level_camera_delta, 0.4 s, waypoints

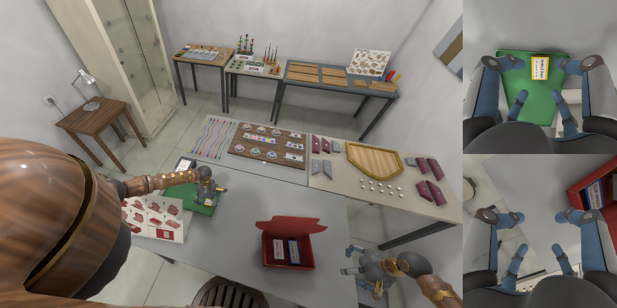R 560 954 120, -11 99 9, -15 -10 98, 90, tips 0 -55 179, 54 0 178, 0 55 179, -54 0 179. L -143 1049 512, -1 100 -1, 53 0 -85, 87, tips 0 54 179, 53 0 179, 0 -53 179, -53 -1 179. Base. Camera 1132, 0 77 64, 100 0 0

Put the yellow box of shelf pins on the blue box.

R500500499500500500501t500500500i500500500m500500500r500500500 L498500504501500500501t500500500i500500500m500500500r499500500 B500500500
